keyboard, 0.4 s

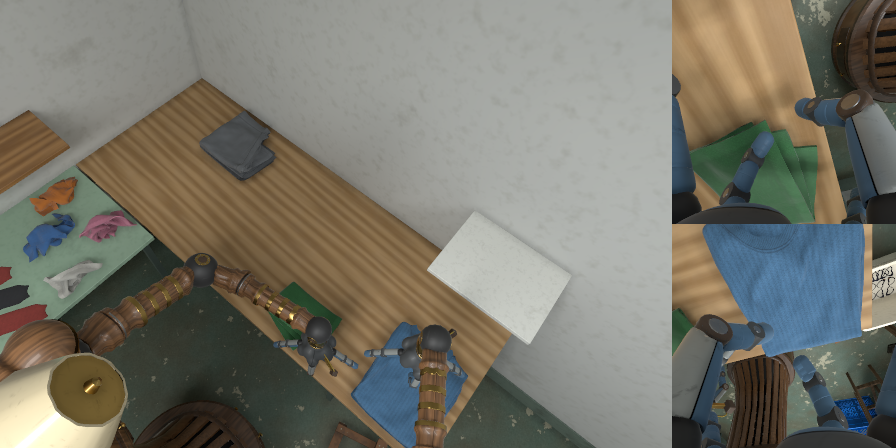R 323 1443 319, 0 100 0, -20 0 -98, 39, tips 0 -30 179, 146 0 157, 0 30 178, -145 0 158. L 23 1666 394, -1 100 -5, -24 -5 -97, 42, tips 0 30 179, 144 0 160, 0 -31 179, -146 0 158. Base. Camera 2520, 5 87 49, 100 -6 0

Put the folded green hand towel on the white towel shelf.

L> d3 f1 w13 i1 e1 x8 thumb 0 -3 -1 index -2 0 2 middle 0 7 -2 ring 2 0 1
